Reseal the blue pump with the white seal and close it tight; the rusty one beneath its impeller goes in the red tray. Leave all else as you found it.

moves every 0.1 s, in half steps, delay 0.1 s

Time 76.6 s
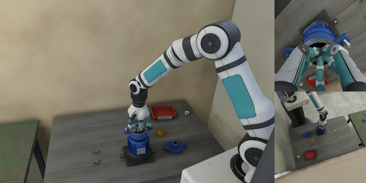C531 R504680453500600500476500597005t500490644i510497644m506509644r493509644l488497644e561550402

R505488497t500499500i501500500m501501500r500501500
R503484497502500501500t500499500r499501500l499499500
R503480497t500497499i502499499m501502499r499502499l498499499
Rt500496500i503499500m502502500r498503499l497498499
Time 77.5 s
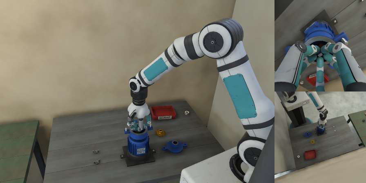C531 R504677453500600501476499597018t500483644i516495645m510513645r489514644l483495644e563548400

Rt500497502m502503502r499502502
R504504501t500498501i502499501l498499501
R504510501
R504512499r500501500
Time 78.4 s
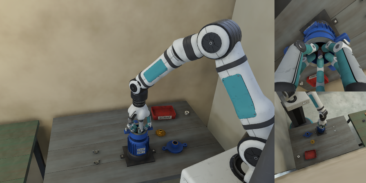C531 R504679453500600501476499597024t500479647i518494646m511516646r488516646l481494646e562549401

hold
Rt500505500i496501500m497496500r503496500l504501500
Rt500505500i495502500m497496500r503495500l504501500
Rt500505500i495502500m497496500r504495500l504501500
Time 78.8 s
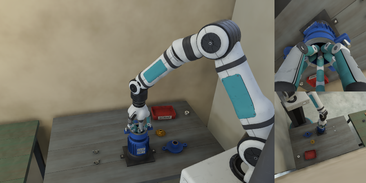C531 R504679453500600501476499597016t500485647i515495647m509513647r490513647l485495646e562549402

Rt500505500i495502500m496495500r504495499l500500501
Rt500501499i497501498m498498498r502497498l502501499
Rt500518488i475508481m484479481r516478481l524508483
Rt500532473i458514457m474464457r526464457l542513459
Rt500541459i451516435m470458435r531458435l549516437
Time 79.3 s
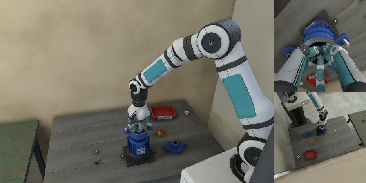C531 R504679453500600501476499597012t500487647i513495648m509511648r491512648l485495647e562549401

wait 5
R505498497
R505492497
R504486499
R504480499
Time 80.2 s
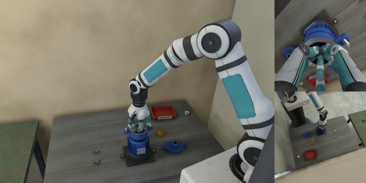C531 R504679453500600501476499597012t500487647i513495648m509511648r492512648l485496647e562549401

R502474499
R502474499
R502476499
R502482499
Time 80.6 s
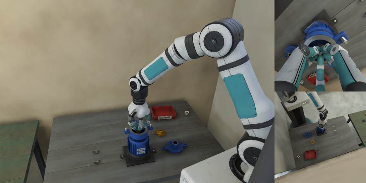C531 R504675453500600501476499597012t500487647i513495648m509511648r492512648l485496647e563547400

R502488499
Rt500540461i451516437m469459436r530458436l549512439
Rt500530473i459514456m473465455r526464455l542510457
Rt500508491i484506485m489486485r511485485l518503486
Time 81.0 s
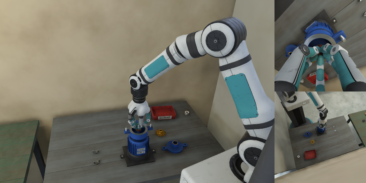C531 R504673453500600501476499597012t500487647i513495648m509511648r491512648l485497647e564547399

R504500499t500491500i507498498m503506498r496505498l495496499
Rt500486502i510497499m506510499r494509499l491495499
Ri511498500m507513502r493513502l490497500
Rt500492502i507498501m505508502r495508502l493498501
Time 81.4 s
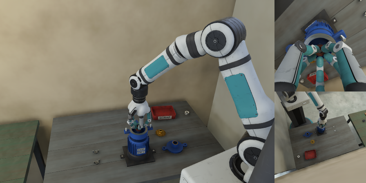C531 R504674453500600501476499597023t500480645i519494645m512516645r488515645l481494645e564547399

Ri502499501m502502501r499503501
Rm500499500
Rr501499500l501500500
Rr500499500
hold
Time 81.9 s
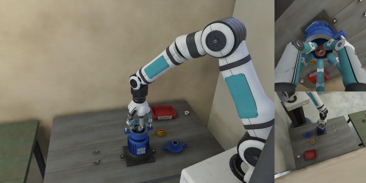C531 R504674453500600501476499597033t500475646i523492647m515520646r486520647l477492646e564547399

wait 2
R502504499
R501510498t500501500i498501500m499499500r501498500
R501514498t500504500i495502500m497496500r503496500l504501500
R501512498499498502500
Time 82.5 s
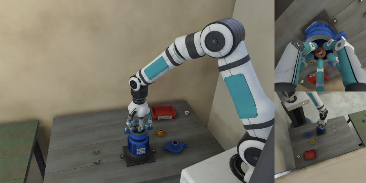C531 R504675453500600501476499597032t500476646i523492647m514519646r486519647l477492646e564547400

R502508499t500504500i495502500m497496500r503496500
Rt500504500i495502500m497496500r501499500l504502500
Rt500499500i497501500m499500500l499500500
Rt500505497i492503495m495494496r506492495l507503496
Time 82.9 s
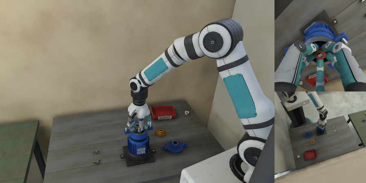C531 R504677453499600501475499597025t500480647i518494648m512516647r487517648l480493647e563548401

Rt500510494i485505491m491487491r511485490l515505492
hold
Rm491489492l514504493
Rr510487492
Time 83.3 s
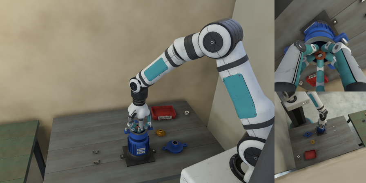C531 R504677453499600501475499597022t500481645i517494646m512515646r488516647l481494646e563548401

R502494499m491490493
R502488499
R502478499
R502464499
R504454501
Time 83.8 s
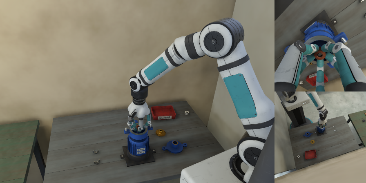C531 R504675453499600501475499597022t500481645i517494646m511515646r488516647l481494646e564547400

R508452509t500510495i485506490m490488491r511485490l516504491
R514460523502498501500t500511494i483506489m488487490r512484489l518505490
R524476545504492501500t500510495i485506491m490489492r511486490l516504491
R532490566504488501500t500508496i487505493m491491494r510487492l514504493
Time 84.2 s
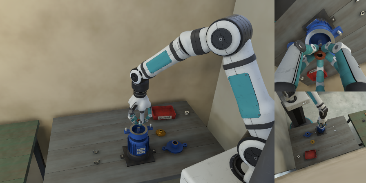C531 R505666455499600501475499597022t500481645i517494646m511514646r488516647l481494646e567545398

R541500585506486500500
R546504599508484500500
R551510603508484500500t500509496i486505492m490489493r511486491l515504492
R551518603510484503500i487505493m491490493r510487491l514504492
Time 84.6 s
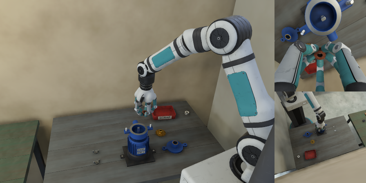C531 R514666475498600506464494593022t500481645i517494646m511515646r488516647l481494646e569548407

R547530602510484503500t500510495i485505491m490488492r512485490l516504491
R546538597508484500500t500511494i483506490m489487490r513484488l518505489
R547548595509484498500t500513493i481507489m487485489r514482487l520505488
R545554593510484501500
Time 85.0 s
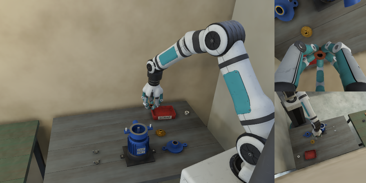C531 R523672494496599510454489588022t500481646i517494646m511515646r488516647l481494646e570553416

R543558592510486501500m487486489
R544556590508486500500
R544556590508486500500
R542558590508486500500
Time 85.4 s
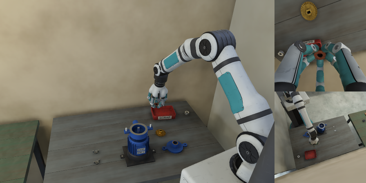C531 R532684515495599515445485582022t500481646i517494646m511514646r488516647l481494646e571564429

R542556590511486499500
R541554585511486499500
R535546573508488500500
R528538559506490500500
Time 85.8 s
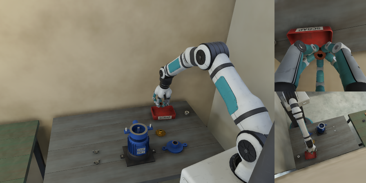C531 R541698536493598520435480574022t500481646i517494646m511514646r488516647l481494646e574582443

R519524541504494499500
R512514522504496499500t500510494i485506490m489489491r512485489l517504490
R506504508t500509496i487505492m490490493r511487491l515504492
Rt500508496i488505493m491491493l514503492
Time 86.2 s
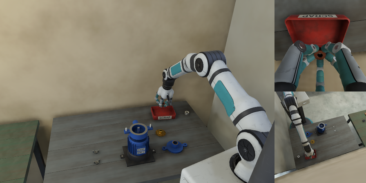C531 R545703544492597523432478570022t500481645i517495646m511515646r488516647l481494646e575588447

hold
hold
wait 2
R498496499
hold
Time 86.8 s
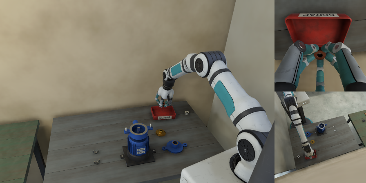C531 R545703544492597523432478570022t500481646i517494646m511515646r488516647l481493646e575588447

hold
hold
R503508497t500508496i490504494m492493494r510489492l512503493
R506518495t500507497i491503495m493494495r509490493l511503494
